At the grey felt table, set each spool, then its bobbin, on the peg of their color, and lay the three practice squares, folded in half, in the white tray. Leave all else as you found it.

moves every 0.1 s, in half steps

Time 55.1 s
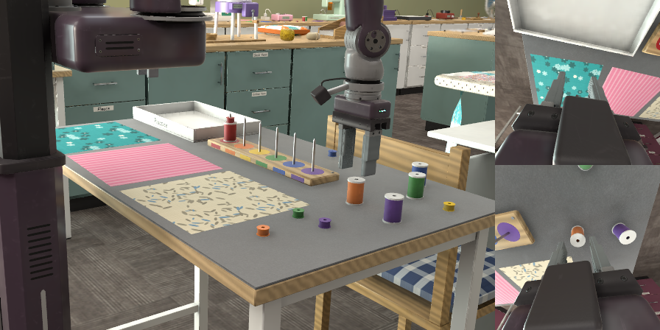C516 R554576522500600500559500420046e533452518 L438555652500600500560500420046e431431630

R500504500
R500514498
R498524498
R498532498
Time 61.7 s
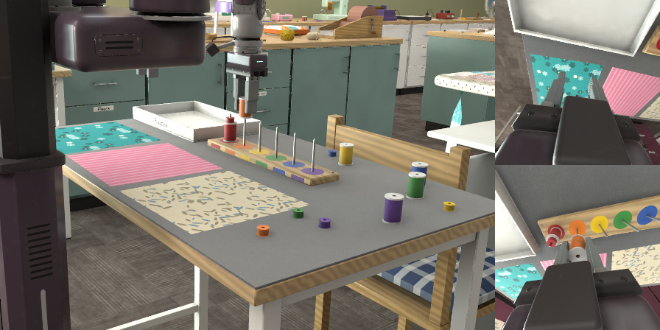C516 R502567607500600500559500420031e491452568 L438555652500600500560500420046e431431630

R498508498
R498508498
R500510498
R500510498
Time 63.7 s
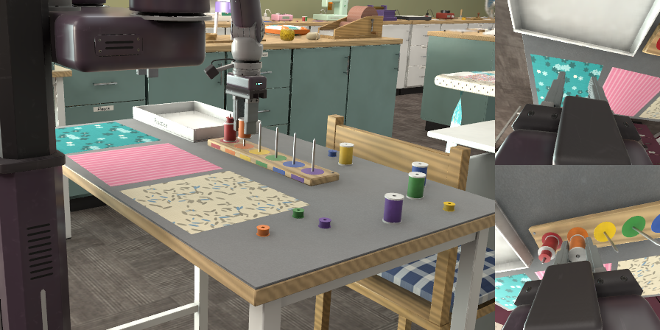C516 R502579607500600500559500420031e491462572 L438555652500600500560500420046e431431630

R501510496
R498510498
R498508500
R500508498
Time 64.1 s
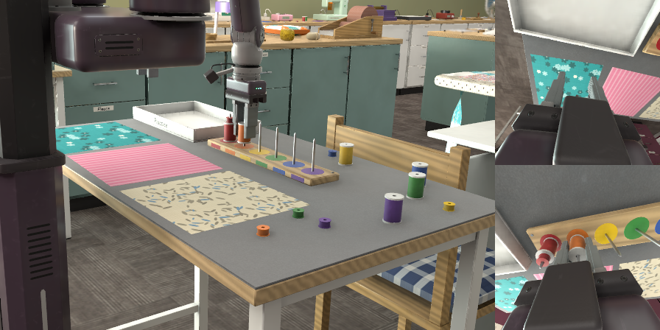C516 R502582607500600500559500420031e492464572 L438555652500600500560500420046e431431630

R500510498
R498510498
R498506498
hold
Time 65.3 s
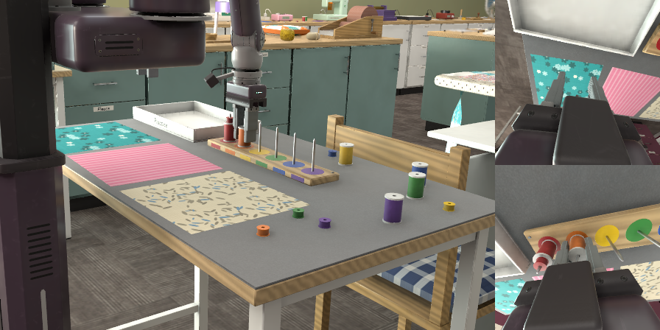C516 R502584607500600500559500420031e492466573 L438555652500600500560500420046e431431630

hold
hold
hold
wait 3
R500488498
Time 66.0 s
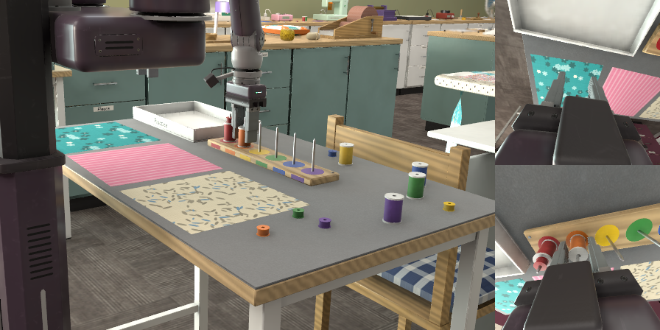C516 R502584607500600499559500420040e492466573 L438555652500600500560500420046e431431630

R500474498
R501452496
R499434496
R503426486
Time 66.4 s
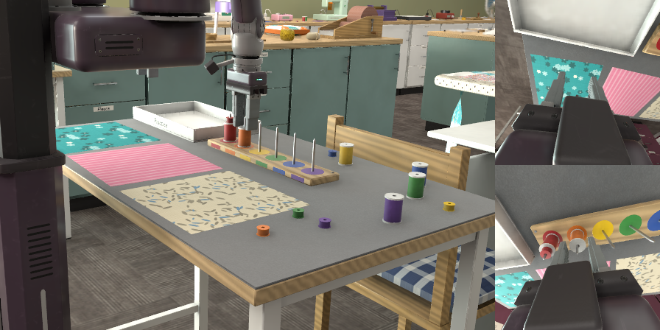C516 R502574607500600500559500420040e491458571 L438555652500600500560500420046e431431630

R509428469500500500500
R516450446
R523480425
R529498414
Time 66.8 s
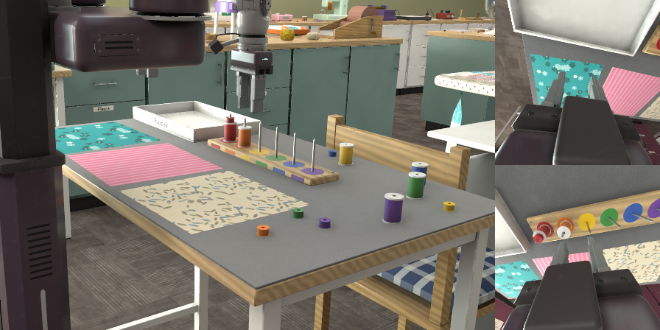C516 R505564597500600501559500420040e493447563 L438555652500600500560500420046e431431630

R530502410
R528502410
R528502410
R528502412
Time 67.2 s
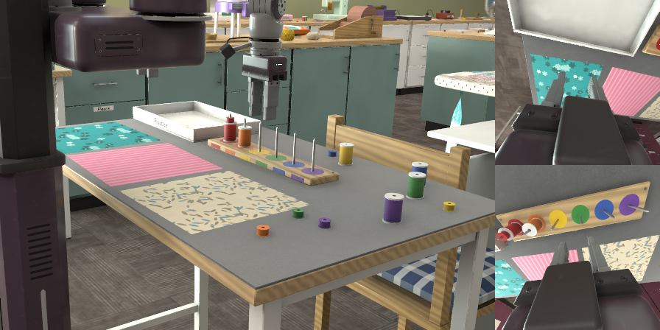C516 R511565581500600501559501420040e500443555 L438555652500600500560500420046e431431630

R528502412
R530502410
R530502410
R528504410
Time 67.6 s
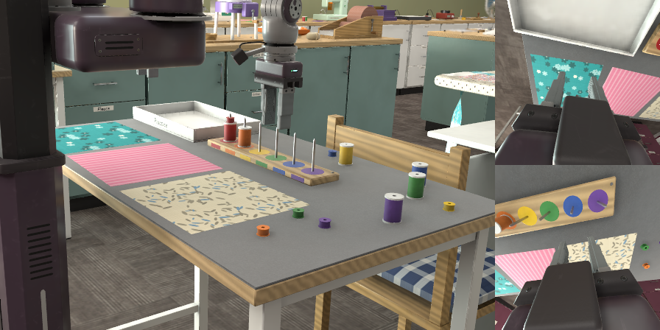C516 R519565560500600501559501420040e507441546 L438555652500600500560500420046e431431630

R528504412
R528502412
R528502410e529500437 Le500500502
R528502412e520504429 Le501500504
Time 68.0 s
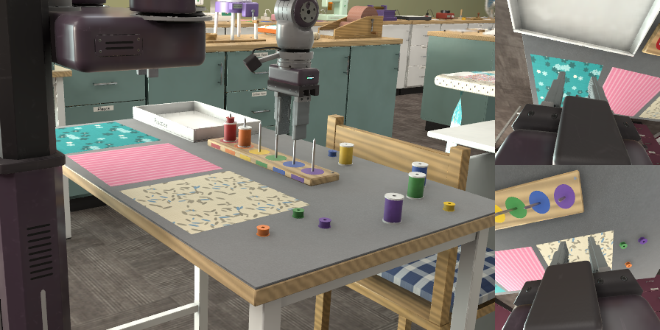C516 R525566542500600500559500420040e515440534 L438555652500600500560500420046e431431630

R530502412e510506426 Le501500504
R524502411e508506426 Le501500504
R518504410e508506428 Le501500504
R510506410e500508428 Le501500504
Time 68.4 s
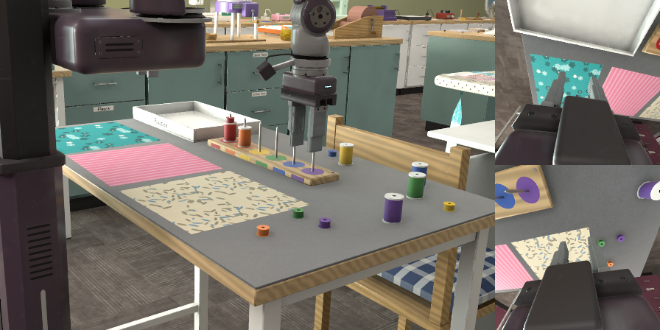C516 R530567526500600500559500420040e518441519 L438555652500600500560500420046e431431631

R502508408e488512428 Le501500504
R488510409e491508432
R475510412e509506434
R461514419e526506432 Le499502496
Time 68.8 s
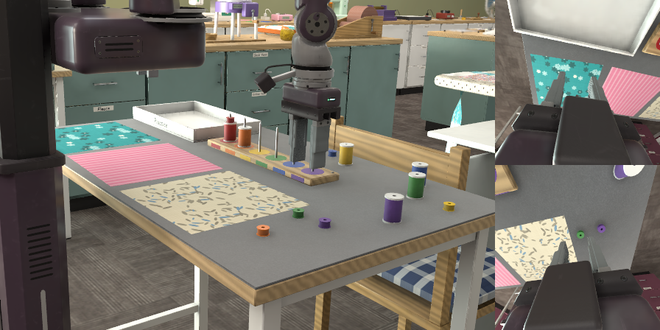C516 R529569504500600500559500420040e520443504 L438555652500600500560500420046e431431632

R453514426e506512430
R448514429
R437516435
R441528444
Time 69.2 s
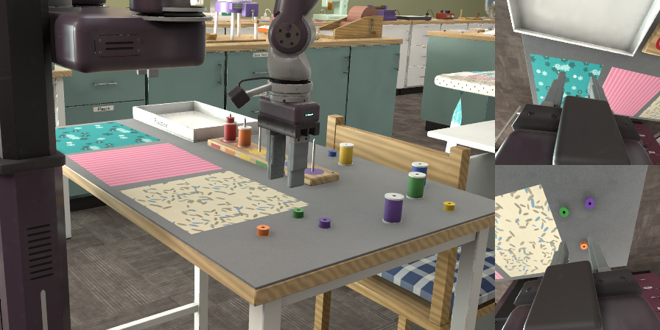C516 R520572490500600501559500420040e519446488 L438555652500600500560500420046e431431631

R453538453
R470542469
R485538484
R495524497
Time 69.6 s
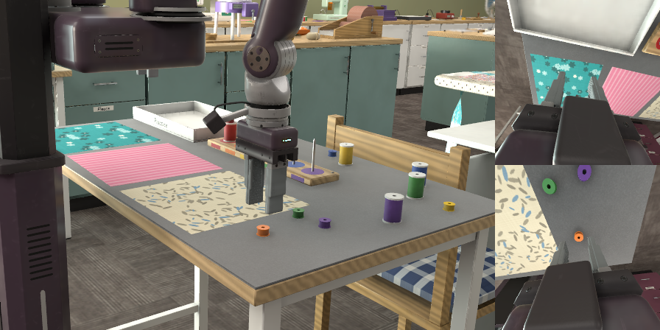C516 R511581482500600500559500420040e518455477 L438555652500600500560500420046e431431631

hold
hold
hold
hold
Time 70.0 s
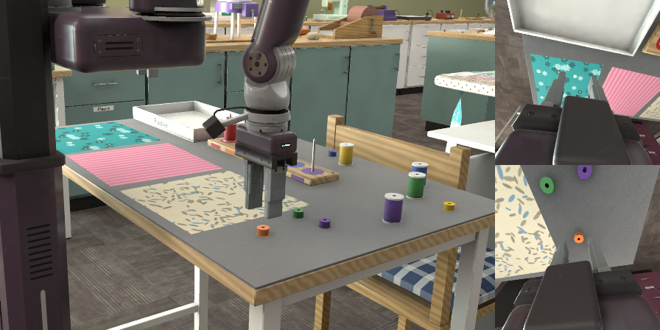C516 R511582482500600500559500420040e518456477 L438555652500600500560500420046e431431631

hold
hold
R500500500
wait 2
R498504498
R499510496
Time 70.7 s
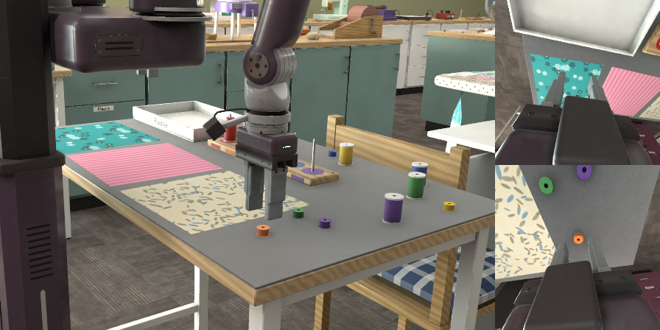C516 R511583482500600500559500420040e518457477 L438555652500600500560500420046e431431631

R501518496
R501524496
R498526498
R498524500
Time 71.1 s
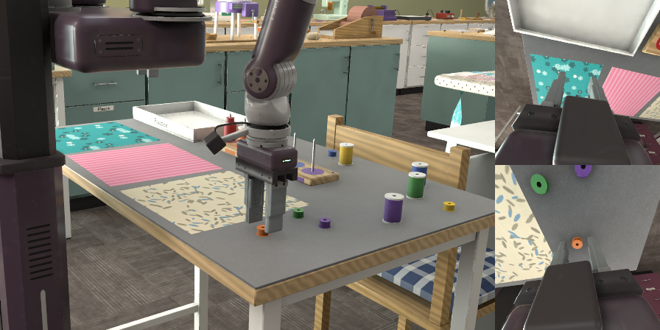C516 R511589481500600500559500420040e520462476 L438555652500600500560500420046e431431631

R498518500
R500512500
hold
R498502500
